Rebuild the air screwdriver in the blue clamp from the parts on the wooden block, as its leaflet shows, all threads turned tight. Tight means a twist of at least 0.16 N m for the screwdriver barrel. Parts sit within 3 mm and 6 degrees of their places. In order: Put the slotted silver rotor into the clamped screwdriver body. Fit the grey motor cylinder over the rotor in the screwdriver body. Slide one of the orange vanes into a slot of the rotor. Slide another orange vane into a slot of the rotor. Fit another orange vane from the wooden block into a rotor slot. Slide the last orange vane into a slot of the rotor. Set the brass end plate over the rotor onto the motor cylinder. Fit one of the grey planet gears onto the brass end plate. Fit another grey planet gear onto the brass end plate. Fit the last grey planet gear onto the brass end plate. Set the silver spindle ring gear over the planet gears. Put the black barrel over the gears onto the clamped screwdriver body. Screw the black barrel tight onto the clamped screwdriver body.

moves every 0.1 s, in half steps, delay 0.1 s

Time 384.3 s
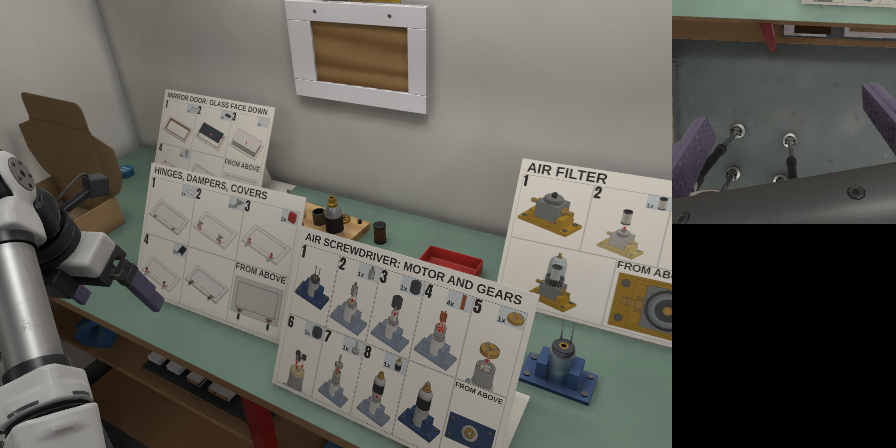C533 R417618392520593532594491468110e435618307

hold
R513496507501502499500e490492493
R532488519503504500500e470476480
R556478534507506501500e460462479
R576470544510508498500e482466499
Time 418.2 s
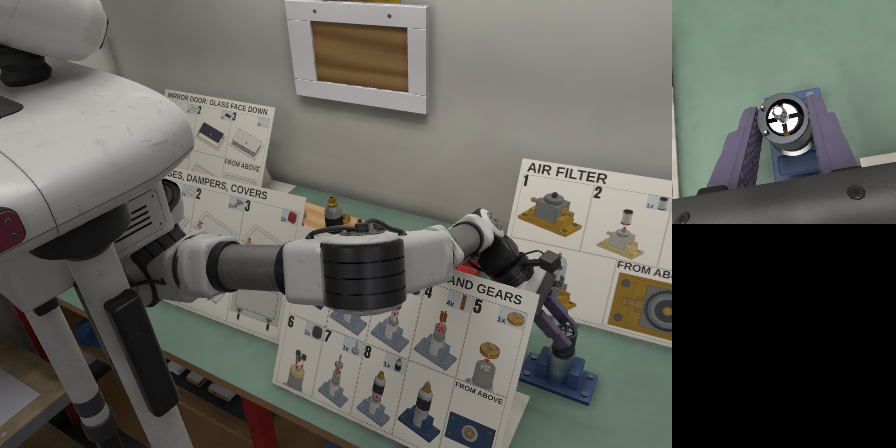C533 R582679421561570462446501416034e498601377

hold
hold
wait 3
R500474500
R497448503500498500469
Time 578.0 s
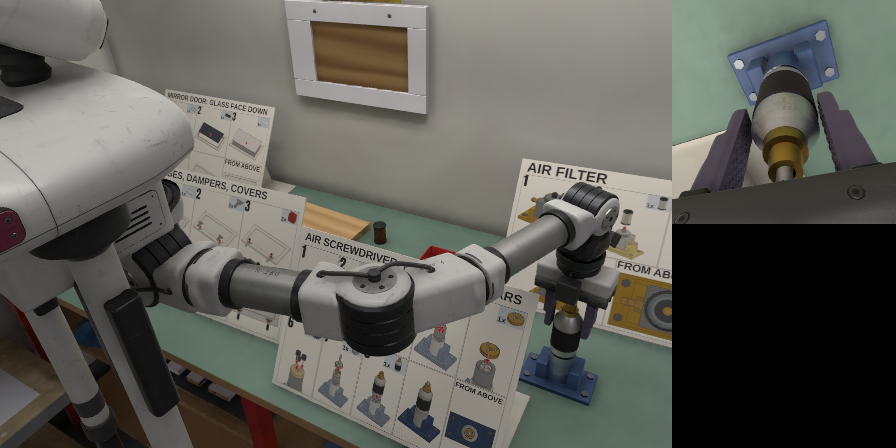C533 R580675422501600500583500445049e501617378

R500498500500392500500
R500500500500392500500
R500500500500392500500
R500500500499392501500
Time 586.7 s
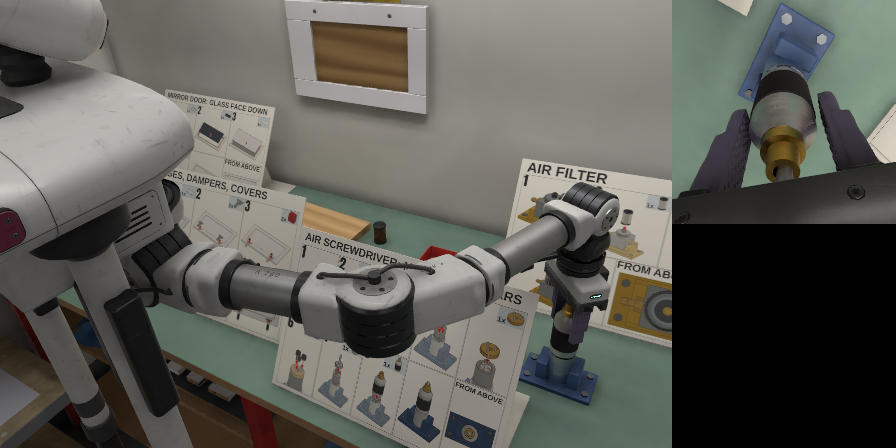C533 R580675422500600500486500599050e501618378

hold
hold
hold
hold
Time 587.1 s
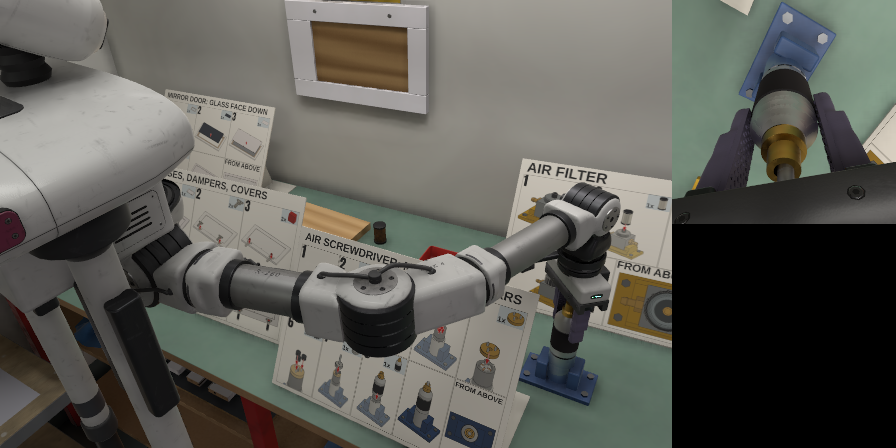C533 R580675421500600500486500599044e501618378

R499500501500504500500
R499500501500536500500
R499500501500576500500
R499500501500602500500e497504497
R499500501500610500500
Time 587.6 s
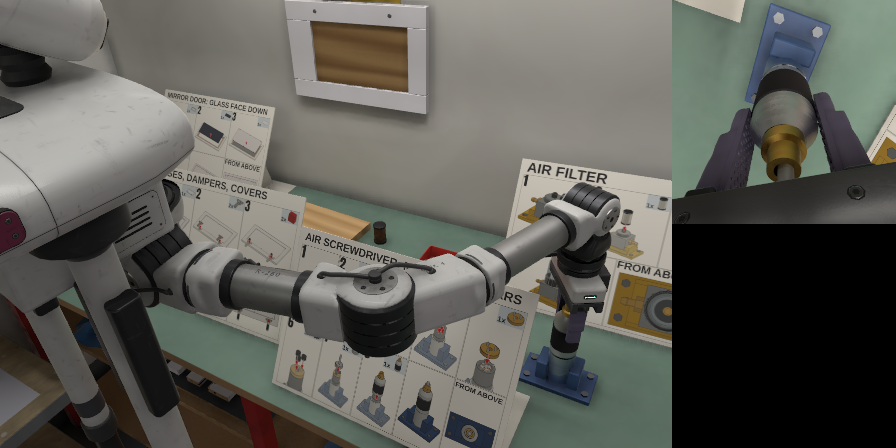C533 R580675421500600500512500599044e501618378

R499500501500610500500
R499500501500610500500
R499500501500610500500
R499500501500610500500
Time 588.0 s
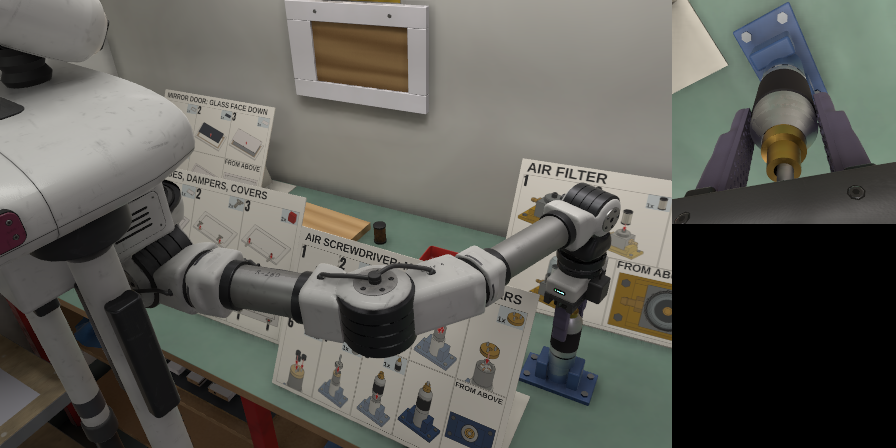C533 R580675421500600500579500562044e501618378

R499500501500610500500
R499500501500610500500e497502497
R499500501499610499500
R499500501499608499500
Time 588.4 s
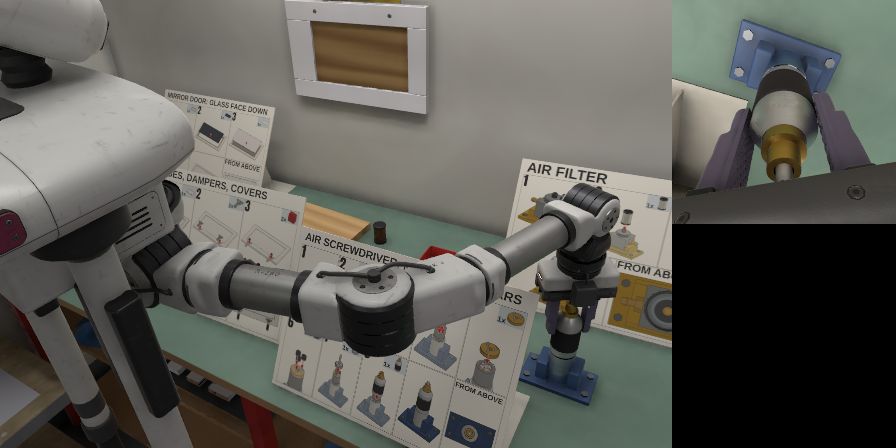C533 R580675421500600500599500488044e501618378

R499500501500608500500
R499500501501610499500
R499500501501610499500
R499500501500608500500e499502499
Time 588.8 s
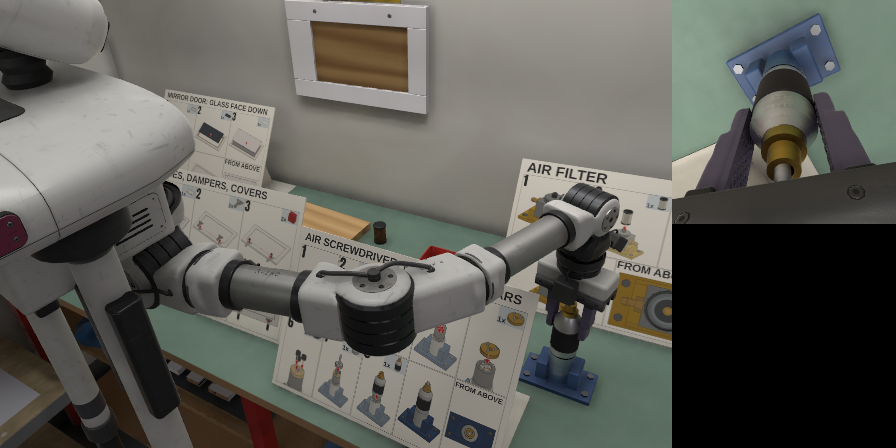C533 R580675421501600500561500421044e501617378

R499500501500608500500
R499500501500608500500
R499500501500608500500
R499500501500610500500
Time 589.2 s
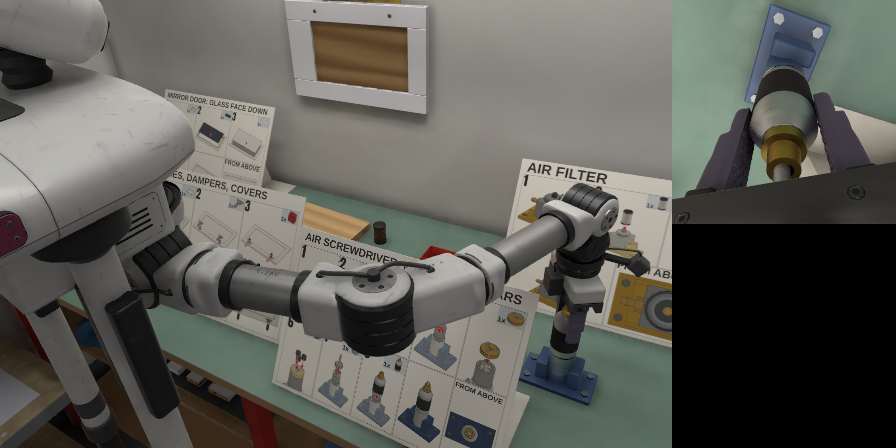C533 R580675421501600500487500401044e501617378

R499500501500610500500
R499500501500608500500
R499500501500608500500e499502499
R499500501500608500500
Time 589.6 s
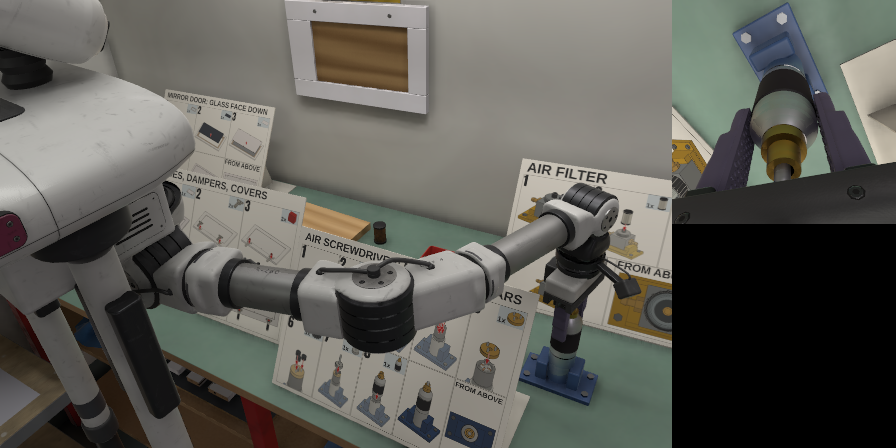C533 R580675421501600499421500439044e501616378

R499500501500608500500
R499500501500606500500
R499500501500574500500
R499500501500532500500
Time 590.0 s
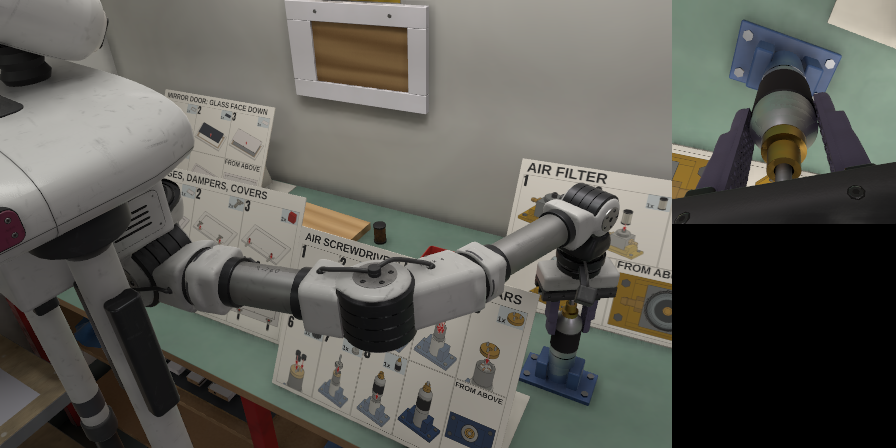C533 R580675421500600499401500512044e501616378

hold
hold
R500500500500500500500
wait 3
R500500500500500500510
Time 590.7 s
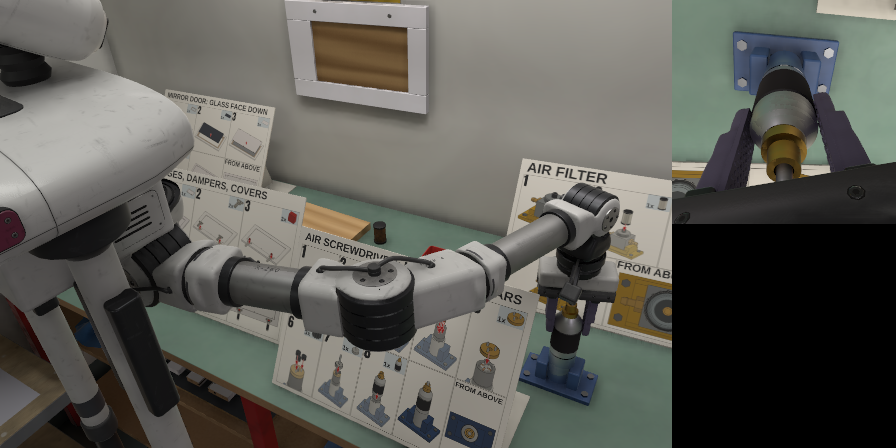C533 R580675421500600499403500526044e501616379

R500500500500500500505
hold
hold
hold
hold
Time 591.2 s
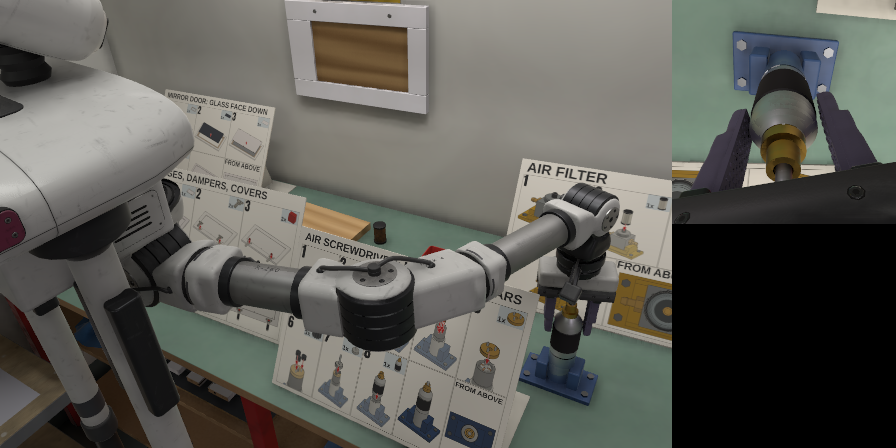C533 R580675422500600499403500526049e501616379

hold
R500500500500472500500
R499500501500430500500
R499500501500400500500
R500500500500392500500
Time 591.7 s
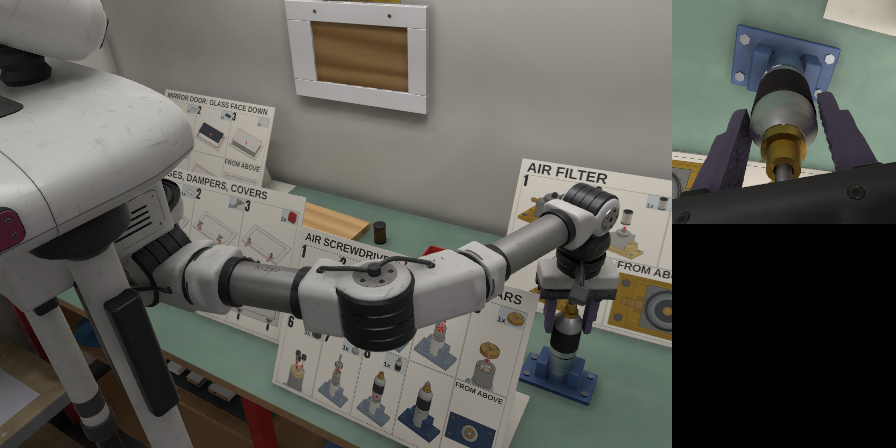C533 R580675422500600499400500504049e501616378

R500500500500392500500
R500500500500392500500
R500500500500392500500
R500500500500392500500
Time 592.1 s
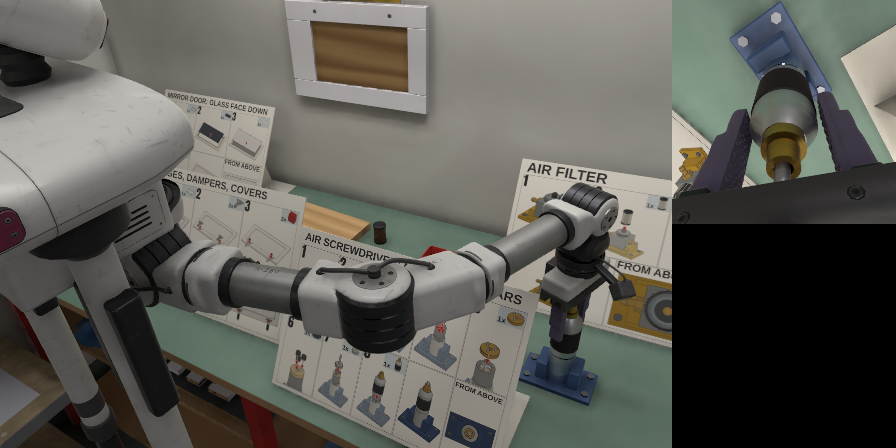C533 R580675422501600500426500432049e501616378

R500500500500390500500
R500500500500390500500
R500500500500392500500
R500500500500392500500
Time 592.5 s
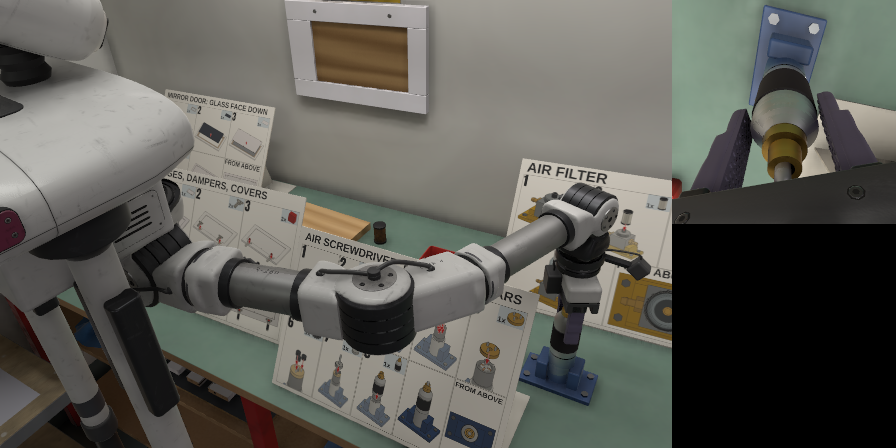C533 R580675422501600500496500400049e501617378

R500500500500392500500
R500500500500392500500
R499500501500390500500
R499500501500390500500
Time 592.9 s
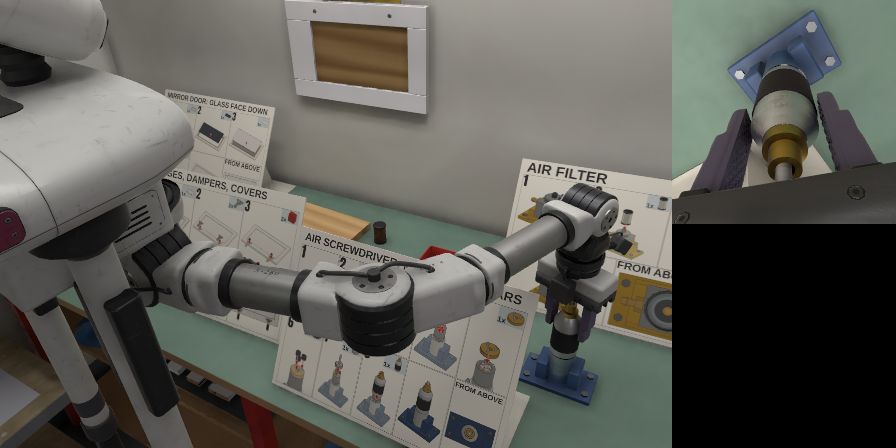C533 R580675422501600500568499426049e501617378

R500500500500392500500
R500500500500392500500
R500500500500392500500
R500500500500392500500
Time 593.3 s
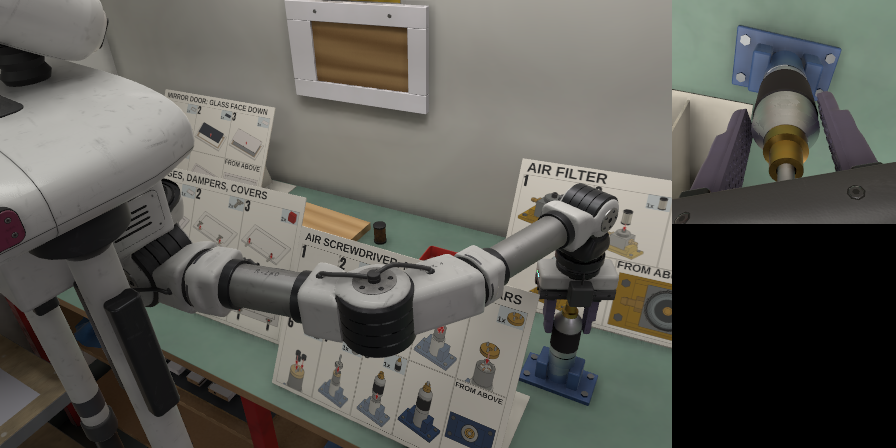C533 R580675422501600500600499496049e501617378

R500500500500392500500
R501500501500390500500
R501500501499390499500
R500500500499392499500
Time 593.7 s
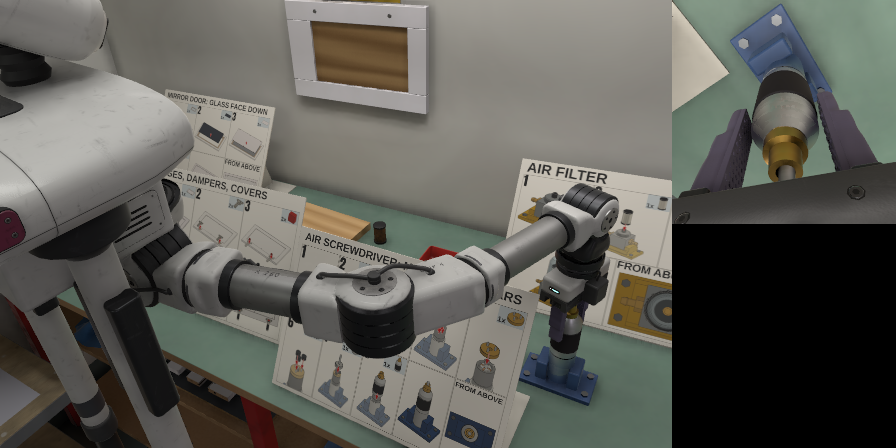C533 R580675422500600501573499568049e501618378

R500500497500392500500
R501500499499392501500
R500500500499418501500
R499500501500460500500
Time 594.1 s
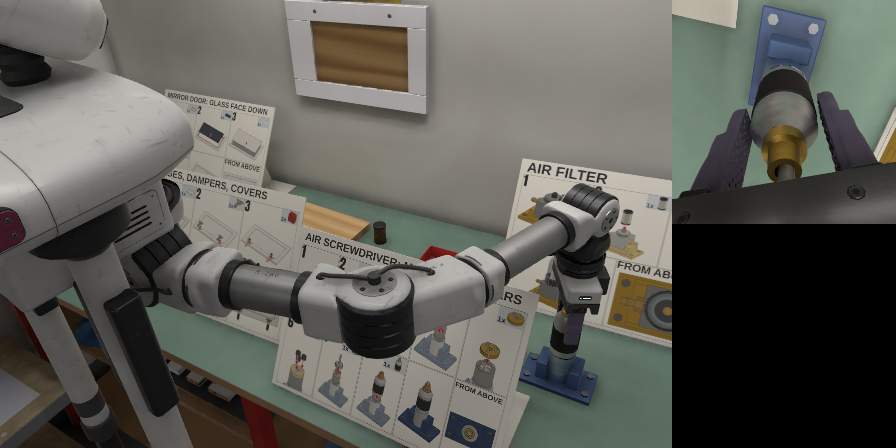C533 R580675422500600500504500600049e501618378

hold
R500500500500500500485
hold
hold
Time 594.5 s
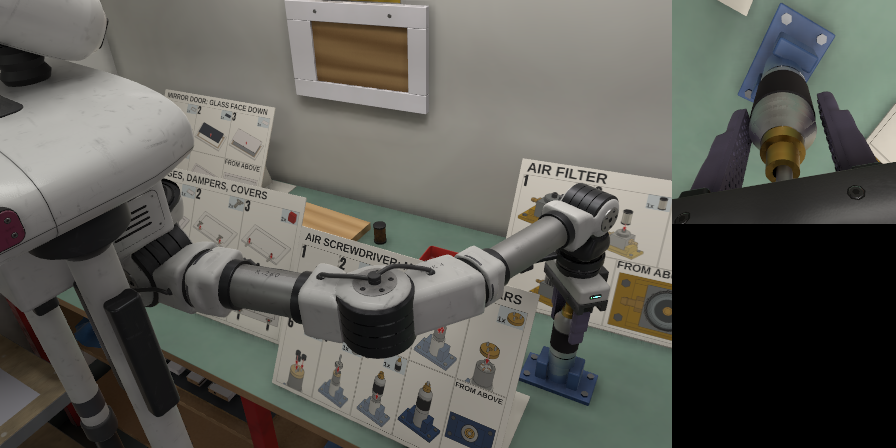C533 R580675422500600500486500599049e501618378

hold
hold
R501500501500528500500
R501500501500570500500
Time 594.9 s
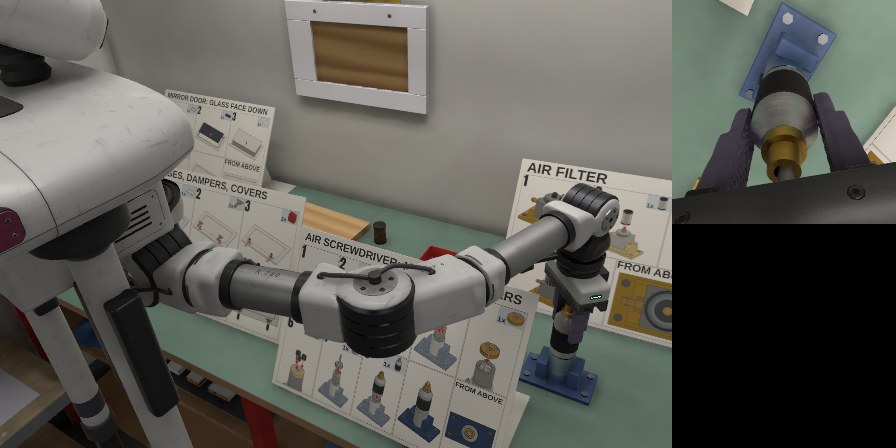C533 R580675421500600500486500599044e501618378

R500500503501600499500
R500500503501608499500e501506499
R501500501500608500500
R501500501501608499500
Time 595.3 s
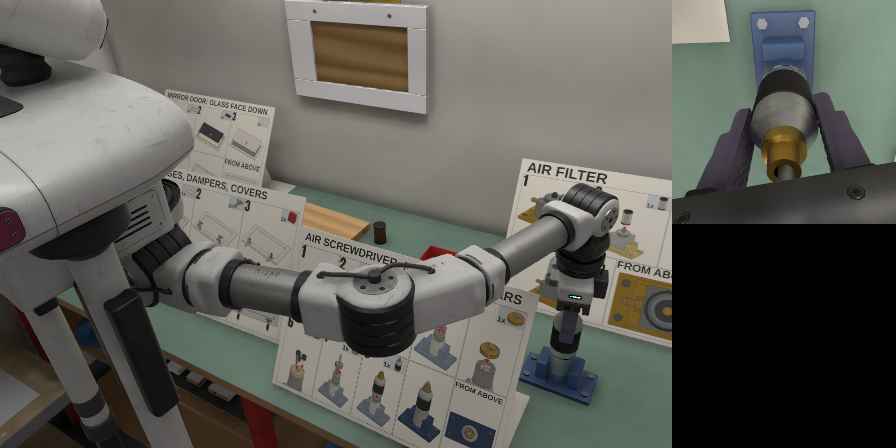C533 R580675422500600500546500589044e501618378

R500500500501610499500
R500500500501610499500
R500500500501608499500
R499500501501608499500
